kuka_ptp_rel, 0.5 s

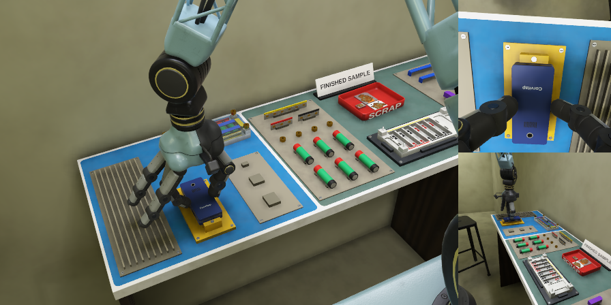R joints 10 43 27 119 -44 27 -40, 610 121 57, 2 0 -100, -1 100 0, 38, tips 0 -32 176, 30 120 161, 0 29 178, -30 124 157. Torso joints 549. Base. Camera -24 287 670, 73 -28 -62, -40 -91 -7

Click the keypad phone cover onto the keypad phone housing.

PTP_REL {A1 3.34, A2 -5.81, A3 4.24, A4 3.29, A5 3.87, A6 2.70, A7 -2.48}
GRIP(60.6)
SET_thumb({thumb_x 0.0, thumb_y -12.5, thumb_z -0.2})
SET_index({index_x 0.0, index_y 1.4, index_z -0.8})
SET_middle({middle_x 0.0, middle_y 12.6, middle_z 0.2})
